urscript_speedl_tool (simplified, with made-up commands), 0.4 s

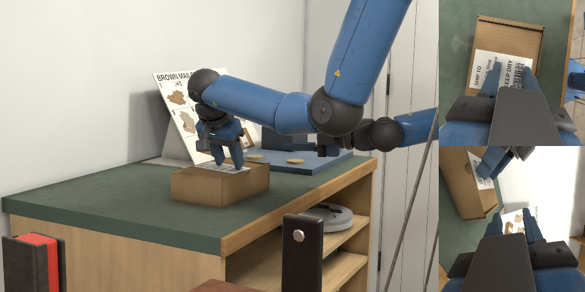R 164 231 1500, -94 7 33, -6 -100 2, 40. L 25 287 1474, 25 82 52, 84 9 -53, 42. Base. Camera 371, 0 17 99, 100 -1 0

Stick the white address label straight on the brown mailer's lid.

right: speedl(in_tool([0.000, 0.000, 0.000, 0.00, 0.00, 0.00]), a=5)
right: rq_move(146)
left: speedl(in_tool([0.012, -0.005, -0.140, 0.08, 0.01, 0.06]), a=5)
left: rq_move(140)
set_base([0.000, 0.000, 0.000])
